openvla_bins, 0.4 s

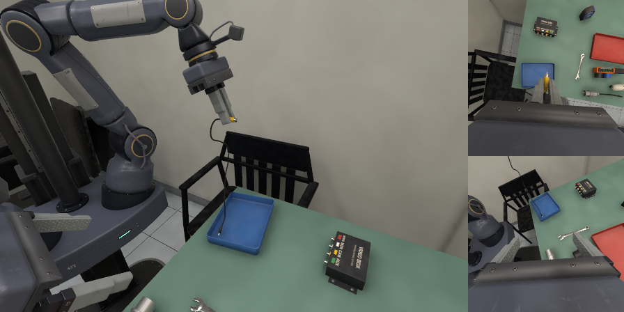R -184 127 323, 45 21 87, 73 47 -50, 110. L -15 -86 527, 38 88 30, -42 45 -79, 9. Camera 539, -6 -86 -50

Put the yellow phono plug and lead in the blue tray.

128 128 128 128 128 128 255 150 184 153 129 123 128 1
